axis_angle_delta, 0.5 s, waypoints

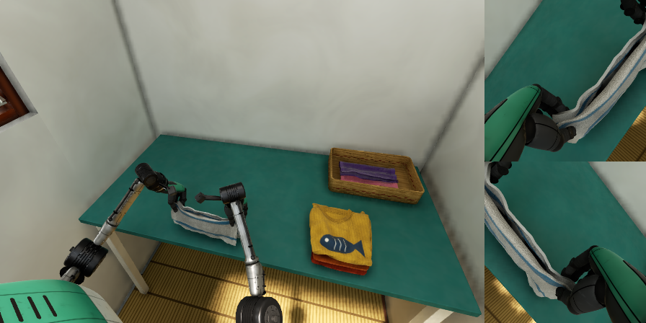R 654 -120 926, -20 -7 -98, 93 31 -22, 4, tips 16 40 123, 21 59 125, 4 59 125, -13 54 122, -27 55 109. L 656 111 927, -20 6 -98, -93 30 21, 4, tips 17 -38 124, 22 -57 125, 4 -56 125, -13 -51 122, -27 -53 109. Base. Camera 146 -350 1651, 74 26 -62, 31 -95 -4

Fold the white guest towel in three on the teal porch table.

right position: 2.6 0.0 -1.6; rotation: -0.32 0.95 -0.04 3.2; gripper: 0.0; thumb: 0.1 1.8 -0.8; index: -0.1 -1.3 -0.5; middle: 0.0 -0.5 -0.2; ring: 0.0 0.0 0.0
left position: 2.5 0.0 -1.6; rotation: 0.38 0.93 -0.01 3.1; gripper: 0.0; thumb: 0.1 -2.2 -0.9; index: -0.1 1.2 -0.5; middle: 0.0 0.6 -0.2; ring: 0.0 0.0 0.0; little: 0.0 0.0 0.0
base: 0.0 0.0 0.0
